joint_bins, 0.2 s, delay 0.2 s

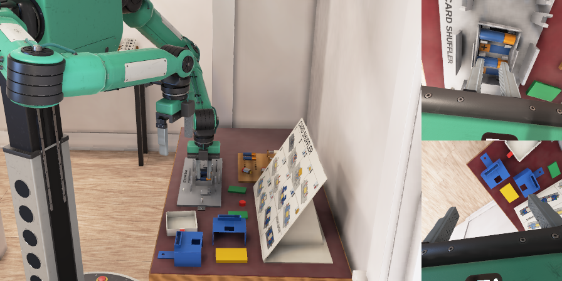R joints 87 36 -97 115 -96 83 -100, 488 -109 352, 0 0 -100, 0 100 0, 110. L joints 9 52 -55 109 37 -72 -13, 349 295 34, 0 0 -100, 90 43 0, 24. Torso joints 869. Base. Camera 1129 -1153 902, -42 81 -41, 89 46 0

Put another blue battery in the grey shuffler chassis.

128 128 128 129 128 128 129 255 129 134 131 138 132 123 130 57 128 128 128 128
